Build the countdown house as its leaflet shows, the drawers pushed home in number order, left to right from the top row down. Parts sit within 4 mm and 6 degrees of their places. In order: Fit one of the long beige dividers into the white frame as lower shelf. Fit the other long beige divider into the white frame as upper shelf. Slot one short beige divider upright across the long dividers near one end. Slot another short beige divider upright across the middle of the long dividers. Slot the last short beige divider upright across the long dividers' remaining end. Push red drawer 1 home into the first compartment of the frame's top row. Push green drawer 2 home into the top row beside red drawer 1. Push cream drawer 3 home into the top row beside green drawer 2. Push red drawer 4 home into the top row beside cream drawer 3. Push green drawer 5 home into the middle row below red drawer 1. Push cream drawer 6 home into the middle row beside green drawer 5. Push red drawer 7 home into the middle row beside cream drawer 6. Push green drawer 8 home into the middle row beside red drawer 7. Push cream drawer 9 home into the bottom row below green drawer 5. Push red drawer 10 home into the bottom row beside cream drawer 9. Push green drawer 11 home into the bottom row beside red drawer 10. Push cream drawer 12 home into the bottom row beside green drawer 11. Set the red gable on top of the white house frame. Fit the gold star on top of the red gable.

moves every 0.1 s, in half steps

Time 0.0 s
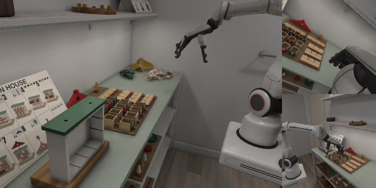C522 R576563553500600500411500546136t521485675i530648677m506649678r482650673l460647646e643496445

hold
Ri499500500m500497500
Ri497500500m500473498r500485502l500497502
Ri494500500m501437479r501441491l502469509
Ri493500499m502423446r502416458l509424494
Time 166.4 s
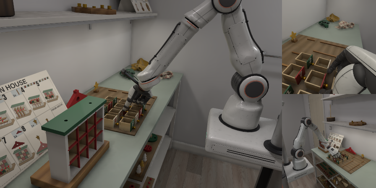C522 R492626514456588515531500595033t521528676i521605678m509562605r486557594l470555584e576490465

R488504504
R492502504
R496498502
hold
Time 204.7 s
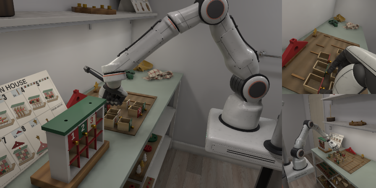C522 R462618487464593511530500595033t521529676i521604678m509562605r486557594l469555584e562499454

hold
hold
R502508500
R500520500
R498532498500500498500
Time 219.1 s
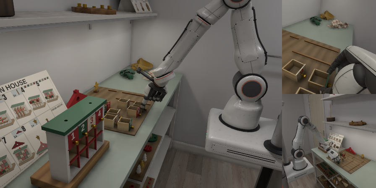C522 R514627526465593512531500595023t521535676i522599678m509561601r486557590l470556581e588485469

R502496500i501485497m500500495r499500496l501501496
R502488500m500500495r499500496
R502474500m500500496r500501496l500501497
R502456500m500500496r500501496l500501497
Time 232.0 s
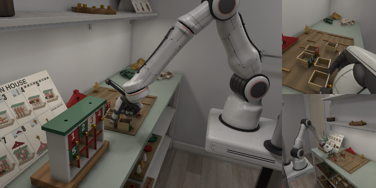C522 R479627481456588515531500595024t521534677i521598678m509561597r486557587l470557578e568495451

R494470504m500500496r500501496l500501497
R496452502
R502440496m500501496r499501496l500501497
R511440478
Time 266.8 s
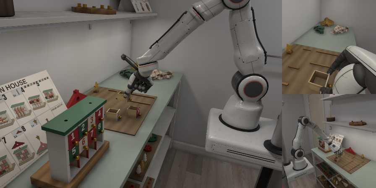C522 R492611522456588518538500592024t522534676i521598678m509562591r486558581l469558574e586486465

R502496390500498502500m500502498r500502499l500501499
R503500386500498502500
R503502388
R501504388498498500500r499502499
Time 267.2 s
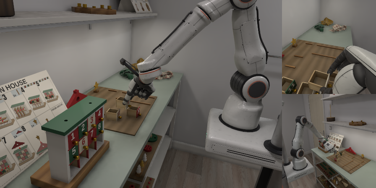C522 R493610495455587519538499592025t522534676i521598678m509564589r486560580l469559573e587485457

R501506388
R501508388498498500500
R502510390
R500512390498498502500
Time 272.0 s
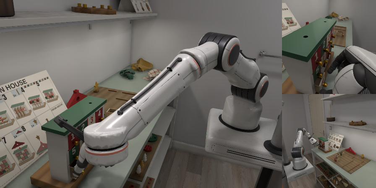C522 R465619386453587517534500594033t521528676i521605678m509561598r485559586l468558577e559528407

R523504531498500496500t501500500i501500500m499500508r501496506
R515504533498502496500m499501505r500498507l501500504
R505502524500502496500r500499506l500500503
R495500514i500499500m500500502r500500503
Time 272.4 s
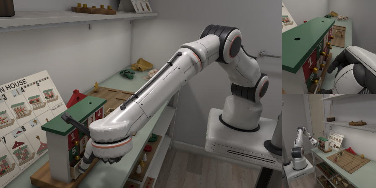C522 R467620392455588516534500594033t521528676i522605678m508562604r486557593l469556583e560523410

R484498511r500500501
R480498509r500500501l501499501
R480500509
R484498507
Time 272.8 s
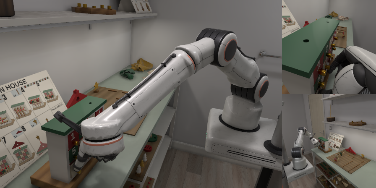C522 R463620393456588517535500594033t521528676i522604678m509561605r486557594l470555585e558525410

R492498506
R498498504
hold
hold
R508498500
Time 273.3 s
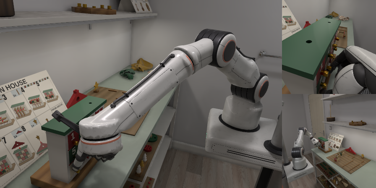C522 R462620394456588516535500594033t521529676i522604678m509561605r486557594l470555585e557526411

R516498497
R534496497
R548496502498500500500
R555494528498500498500
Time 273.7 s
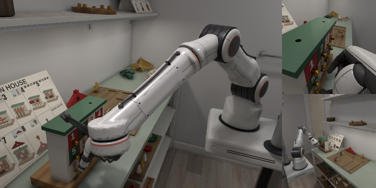C522 R468620393456588516534500594033t521528676i522604678m509561605r486557594l470555585e561521411

R552492560
R548490586500500496500
R542488598500500496500
R538488605500500496500
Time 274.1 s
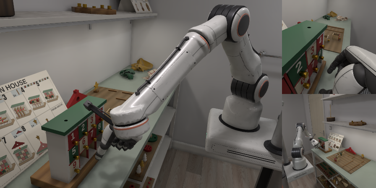C522 R478619410456589515533501594033t521528676i522604678m509561605r486557594l470555585e567507420

R538490609500500496500
R539490611500502496500
R536488609502502496500
R535488611502500496500
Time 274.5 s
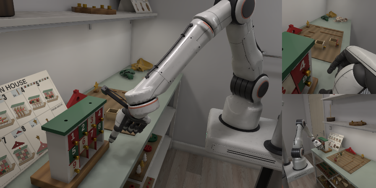C522 R486617433458590514533501594033t521528676i522604678m509561605r486557594l470555585e575496433

R535488611502500496500
R534490609502502496500
R536490609502502496500
R536490609
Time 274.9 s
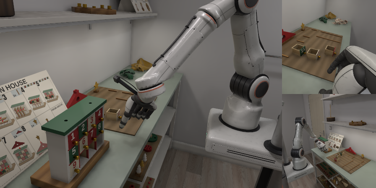C522 R494615457460591513532501595033t521528676i522604678m509561605r486557594l470555585e582488445

R535490611502500498500
R535490613500500496500
R534490609
R535490611502502498500
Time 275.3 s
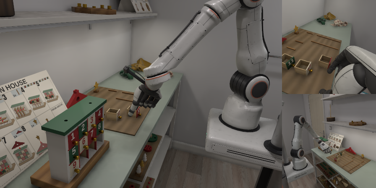C522 R501614481462592511531502595033t521528676i522604678m509561605r486557594l470555585e592484455

R534492609
R532496603504502498500
R530504595502502496500
R521516571
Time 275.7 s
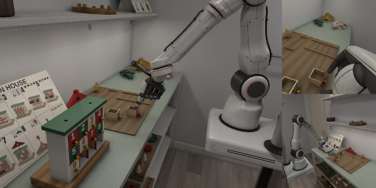C522 R508613500464592511531501595033t521528676i522604678m509561605r486557594l470555585e598482461

R514522545504500498500
R507520524
R502512510
R500506502
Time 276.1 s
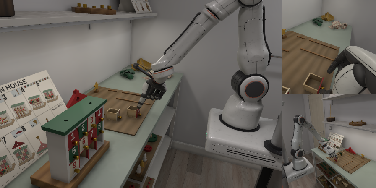C522 R511618509465593511531500595033t521528676i522604678m509561605r486557594l470555585e595483462

hold
hold
hold
hold
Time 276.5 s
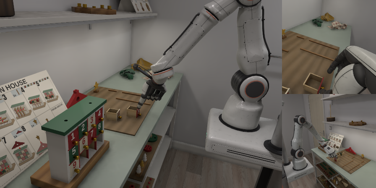C522 R511618509465593512531500595033t521528676i522604678m509561605r486557594l470555585e594483462

R500508500500502500500
R498520498
R496532498500502502500
R496536500498502502500
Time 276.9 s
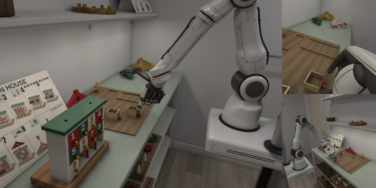C522 R510623509465593512532500595033t521528676i522604678m509561605r486557594l470555585e590484462

R492528502
R488514504500500500500
R488504504
R492500504
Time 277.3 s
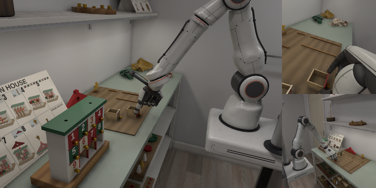C522 R507627509464593512533500594033t521528676i522604678m509561605r486557594l470555585e584486463

R496500504
hold
R502498500
hold
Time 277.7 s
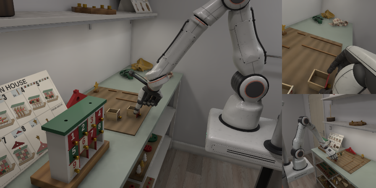C522 R506627510464593512533500594033t521528676i522604678m509561605r486557594l470555585e584486463

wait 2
Rt500505500i500494500
hold
Ri500494500
Rt500504500i500494499
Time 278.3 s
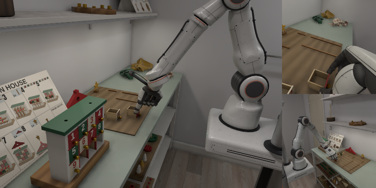C522 R506627510464593512533500594027t522532676i522600678m509561605r486557594l470555585e584486463

Rt500502500i500496499
Rt500508499i500491498m500501497r500501497l500501497
Rt501514497i501486497m500500495r500500496l501500496
Rt501515497i501485497r500500496l501501496
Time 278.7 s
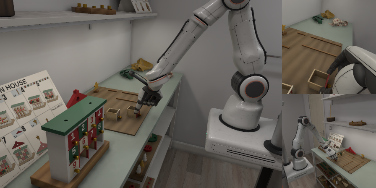C522 R506627510464593512533500594025t522533677i522598678m509562602r486557592l470556582e584486463

R502496502t501516497i502485497m500500495r500500496l501501496
R502488500t501515497m500500496r500500496l501501496
R502474500m500500496r500501496
R502458500m500500496r500501496l500501497
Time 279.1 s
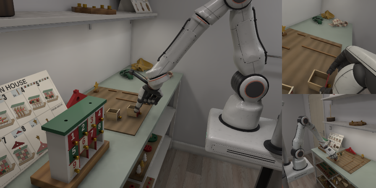C522 R507625510464593512533500594024t522534677i522598678m509562597r486557587l470557578e586485463

R500446496m500500496r500501496l500501497
R497444486m500500496r500501496l500501497
R495452464m500501496r499501496l500501497
R489470436500502502500
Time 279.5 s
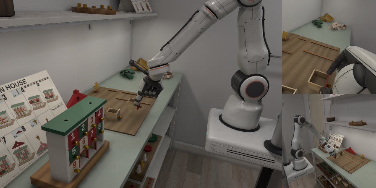C522 R506613506464593512533500594024t522534677i522598678m509562592r486558582l470558574e595482461

R487486416m500502498r499502498l500501498
R484500405
R484506399500498500500
R484508397m500500499r500502499
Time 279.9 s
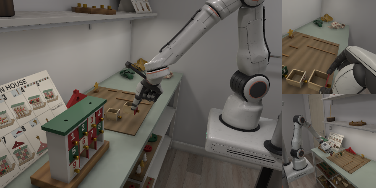C522 R503612486464592514534499594025t522534677i522598678m509564590r486560580l469559572e593483456

R484508395498500502500
R484508397
R482508395
R484510397
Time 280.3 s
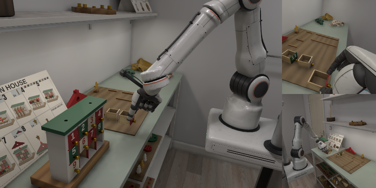C522 R499613463463592514535499594025t522534677i522598678m509564589r486561579l469559572e586486448

R484510395498498502500
R484510395
R482508399
R480508397498500500500
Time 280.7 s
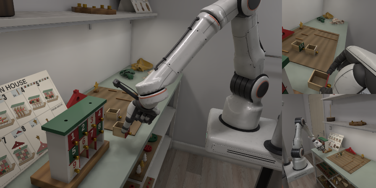C522 R495615440462591515535499594025t522534677i522598678m509564589r486561579l469559572e580491437

R480508397498500502500
R478506397
R474504401
R470504399
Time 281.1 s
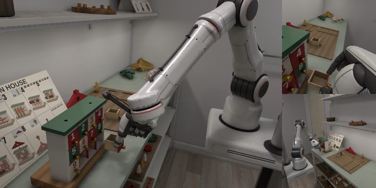C522 R490616418462591515535499594025t522534677i522598678m509564589r486561579l469559572e574499426

R466504401498500502500
R464502409
R461502430
R462500451498498504500
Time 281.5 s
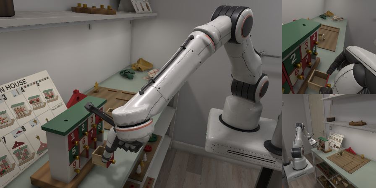C522 R482617399462591516536499593025t522534677i522598678m509564589r486561579l469559572e567510416

R467500475
R480498493
R490498500
R496498502
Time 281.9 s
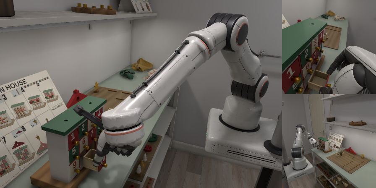C522 R477617395461591515536500593025t522534677i522598678m509564589r486561579l469559572e565514413

hold
hold
hold
R498496502498498500500
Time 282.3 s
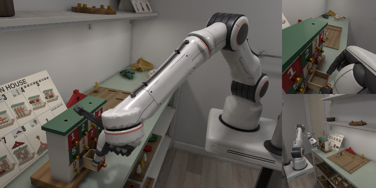C522 R477617395460591514535501594025t522534677i522598678m509564589r486561579l469559572e565514414

R494496504496498500500
R486496509494500500500
R478498511
R467498513498500498500
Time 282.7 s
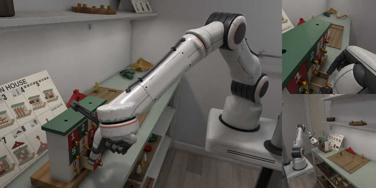C522 R472617397460591511535503594025t522534677i522598678m509564589r486561579l469559572e564514415

R461500518
R463500516
R474500511
R488498506
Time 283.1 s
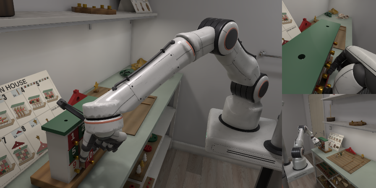C522 R466617399461592511535503594025t522534677i522598678m509564589r486561579l469559572e559518416

hold
hold
hold
R502500502t500511498i501489498
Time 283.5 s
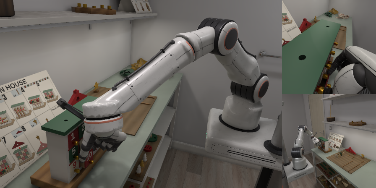C522 R465617399461591511535503594025t521534677i521598678m509564589r486561579l469559572e559518416

Rt500504499i500496499
R502500500t500499500i500501500
R504500500t500499500i500501500
R508500500t500498500i500502500
